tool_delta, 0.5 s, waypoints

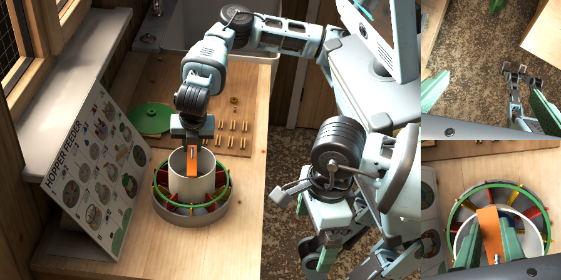R -17 921 995, -1 97 25, 100 0 2, 25. L 201 684 521, 0 100 0, -15 0 99, 110. Base. Camera 1082, 2 67 74, 100 -4 0

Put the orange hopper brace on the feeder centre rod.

R498500506500500500475
